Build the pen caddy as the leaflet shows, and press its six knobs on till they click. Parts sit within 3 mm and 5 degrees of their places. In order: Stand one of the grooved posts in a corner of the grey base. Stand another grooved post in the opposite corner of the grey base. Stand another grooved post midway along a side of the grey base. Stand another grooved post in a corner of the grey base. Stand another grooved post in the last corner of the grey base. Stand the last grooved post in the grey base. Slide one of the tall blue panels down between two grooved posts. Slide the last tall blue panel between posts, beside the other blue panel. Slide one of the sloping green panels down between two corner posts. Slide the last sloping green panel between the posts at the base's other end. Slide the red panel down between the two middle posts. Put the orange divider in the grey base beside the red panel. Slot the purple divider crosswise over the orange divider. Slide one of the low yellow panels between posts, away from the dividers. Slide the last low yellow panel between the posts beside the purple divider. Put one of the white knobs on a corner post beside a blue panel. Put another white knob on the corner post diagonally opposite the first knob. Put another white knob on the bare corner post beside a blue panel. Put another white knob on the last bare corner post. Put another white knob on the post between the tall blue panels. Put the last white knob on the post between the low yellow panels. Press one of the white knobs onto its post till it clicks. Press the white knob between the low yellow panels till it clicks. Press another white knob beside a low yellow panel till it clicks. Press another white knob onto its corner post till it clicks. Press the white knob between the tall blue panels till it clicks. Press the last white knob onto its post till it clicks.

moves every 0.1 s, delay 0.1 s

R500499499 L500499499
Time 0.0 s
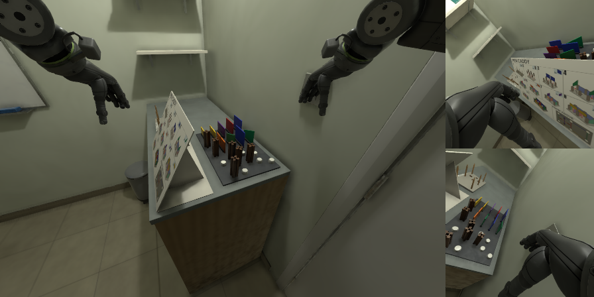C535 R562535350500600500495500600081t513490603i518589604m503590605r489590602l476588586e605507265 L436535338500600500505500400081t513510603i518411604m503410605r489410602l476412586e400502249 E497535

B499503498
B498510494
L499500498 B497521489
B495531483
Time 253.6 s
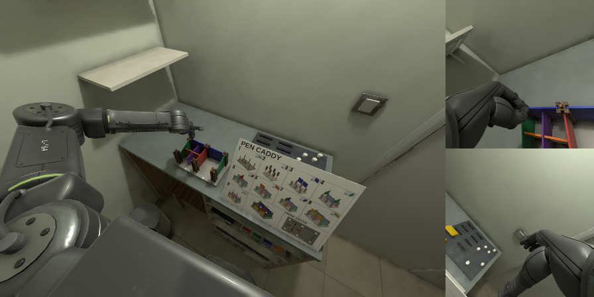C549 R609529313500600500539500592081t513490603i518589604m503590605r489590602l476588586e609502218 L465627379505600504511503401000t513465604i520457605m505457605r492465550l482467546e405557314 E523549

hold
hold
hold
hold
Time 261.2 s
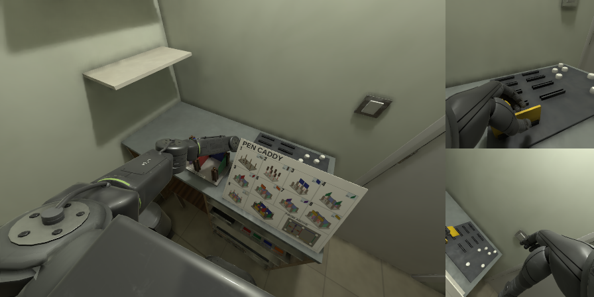C548 R609529314500600500539500592081t513490603i518589604m503590605r489590602l476588586e609502219 L548657373552580471448503415020t513477605i520444605m505445606r491466555l482467550e462591322 E523549

L497494499502500503500
L495495500504501507500r500500499
L494496501505501509500l500500499e505475511
L493498501505501509500e507478509
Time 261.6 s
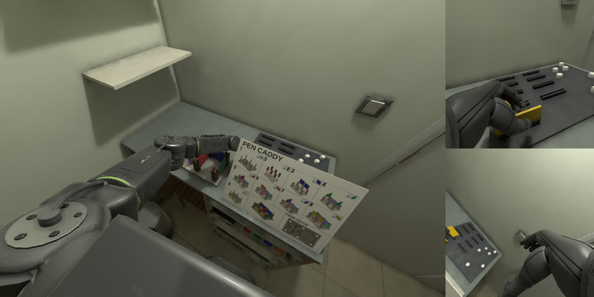C549 R609529313500600500539500592081t513490603i518589604m503590605r489590602l476588586e609502218 L548656372550582473448503415020t513477605i520444605m505445606r491466557l482467551e460588323 E523549

L495501500
L497504500
L498505499
hold
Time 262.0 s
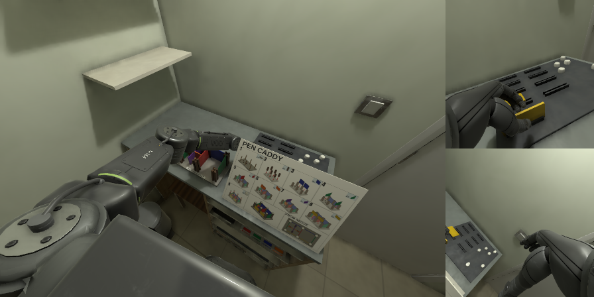C549 R609529313500600500539500592081t513490603i518589604m503590605r489590602l476588586e609502218 L546657373543587476447503415020t513477605i520444605m505445606r491466556l482467550e462583326 E523549

L498502498
hold
hold
hold
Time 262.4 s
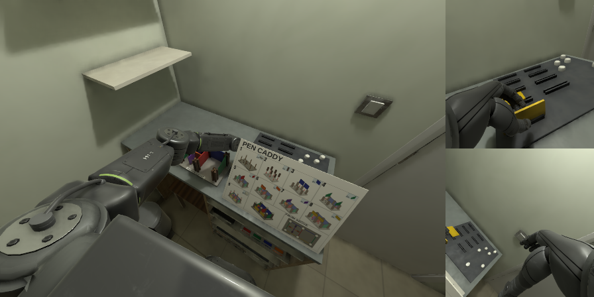C549 R609529313500600500539500592081t513490603i518589604m503590605r489590602l476588586e609502218 L546658373543587476447503415020t513477605i520444605m505445606r491466555l482467550e462584325 E523549

hold
Lt500494500i500504500m500506500l501500500
hold
Lt500494500i500505500m500506500
Lt500494500i500505500m500506500
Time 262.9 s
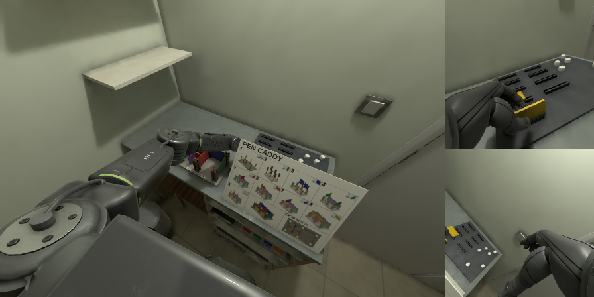C549 R609529313500600500539500592081t513490603i518589604m503590605r489590602l476588586e609502218 L546658373543587476447503415013t513473605i520447605m505449606r491466555l482467550e462584325 E523549

Lt500495500i500505500m500506500
Lt500495500i500505500m500506500
Lt500494499i500505500m500503499
Lt500499499i500505500m500501499
